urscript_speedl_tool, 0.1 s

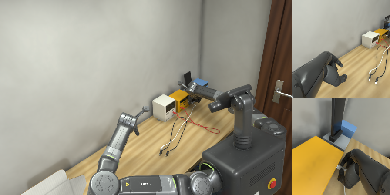R 244 980 1503, -23 96 15, 63 3 77, 1, tips 14 34 107, 19 56 108, 7 45 63, -10 43 56, -22 42 51. L -112 781 979, 28 92 27, 52 9 -85, 14, tips 15 -27 124, 16 -68 126, 7 -43 74, -10 -40 66, -21 -39 60. Base. Camera 1012, -4 52 86, 100 7 0

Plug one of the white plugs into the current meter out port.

speedl(in_tool([0.000, 0.000, 0.000, 0.00, 0.00, 0.00]), a=5) # right
rq_move(255) # right
set_thumb([-0.004, -0.035, 0.035]) # right
set_index([-0.007, 0.043, 0.032]) # right
set_middle([0.000, 0.000, 0.000]) # right
set_ring([0.000, 0.000, 0.000]) # right
set_little([0.000, 0.000, 0.000]) # right
speedl(in_tool([0.000, 0.000, 0.000, 0.00, 0.00, 0.00]), a=5) # left
rq_move(218) # left
set_thumb([0.000, 0.000, 0.000]) # left
set_index([0.000, 0.000, 0.000]) # left
set_middle([0.000, 0.000, 0.000]) # left
set_ring([0.000, 0.000, 0.000]) # left
set_little([0.000, 0.000, 0.000]) # left
set_base([0.000, 0.000, 0.00])
